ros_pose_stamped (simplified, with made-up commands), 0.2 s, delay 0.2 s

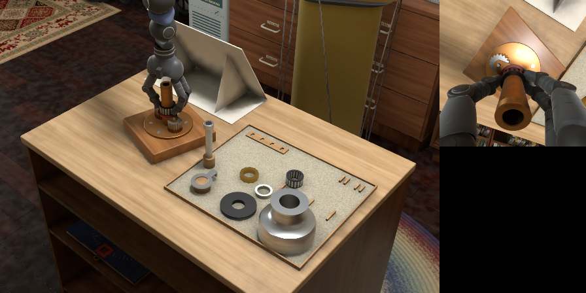R 630 -489 120, 0 -1 -100, 12 99 -1, 39, tips 0 -32 176, 15 31 178, -15 29 178. Base. Camera 2101 -9 1175, -77 -16 -62, -21 98 0
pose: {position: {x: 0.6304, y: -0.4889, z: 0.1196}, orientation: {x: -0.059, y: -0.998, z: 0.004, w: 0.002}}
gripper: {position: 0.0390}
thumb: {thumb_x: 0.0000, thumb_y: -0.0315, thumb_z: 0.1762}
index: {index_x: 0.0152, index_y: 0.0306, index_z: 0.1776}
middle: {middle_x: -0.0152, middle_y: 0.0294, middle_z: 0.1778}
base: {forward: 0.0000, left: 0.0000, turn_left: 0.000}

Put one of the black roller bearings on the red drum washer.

pose: {position: {x: 0.6299, y: -0.4892, z: 0.1179}, orientation: {x: -0.059, y: -0.998, z: 0.005, w: 0.001}}
gripper: {position: 0.0411}
thumb: {thumb_x: 0.0000, thumb_y: -0.0334, thumb_z: 0.1762}
index: {index_x: 0.0152, index_y: 0.0323, index_z: 0.1776}
middle: {middle_x: -0.0152, middle_y: 0.0311, middle_z: 0.1777}
